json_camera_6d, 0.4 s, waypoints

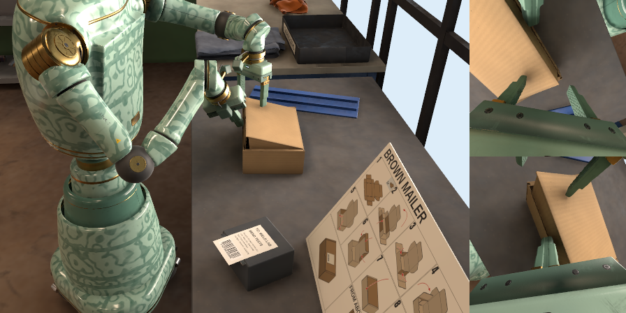R 12 -100 1419, 42 52 74, 91 -24 -35, 0. L 53 -179 1498, 0 84 54, -69 -39 60, 81. Base. Camera 794, 0 -83 -55
{"right": {"position": [0.012, -0.100, 1.419], "rotation": [0.004, -0.821, 0.572, 0.906, -0.239, -0.349], "gripper": 0.000}, "left": {"position": [0.053, -0.179, 1.498], "rotation": [-0.720, 0.376, -0.583, -0.694, -0.393, 0.603], "gripper": 0.081}, "base": [0.000, 0.000, 0.000]}

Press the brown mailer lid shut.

{"right": {"position": [-0.029, -0.093, 1.332], "rotation": [0.005, -0.820, 0.572, 0.906, -0.239, -0.350], "gripper": 0.000}, "left": {"position": [0.050, -0.160, 1.512], "rotation": [-0.721, 0.376, -0.582, -0.693, -0.400, 0.600], "gripper": 0.081}, "base": [0.000, 0.000, 0.000]}
